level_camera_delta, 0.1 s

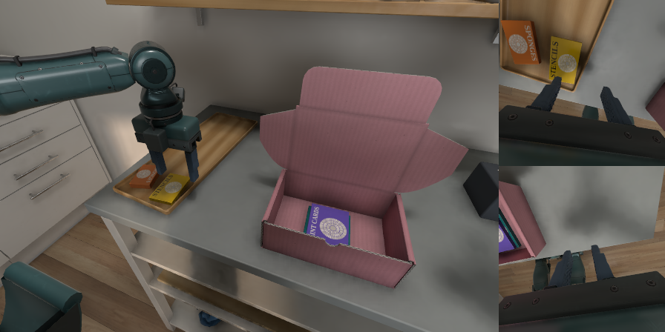R 349 252 153, 0 100 -1, 94 0 -34, 32. L -150 309 378, 0 100 -1, 95 0 -30, 66. Base. Head 22 38. Camera 1214, 0 62 79, 100 0 0

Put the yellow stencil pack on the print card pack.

R500500500 L464519524500499500500 B500500500 E499500
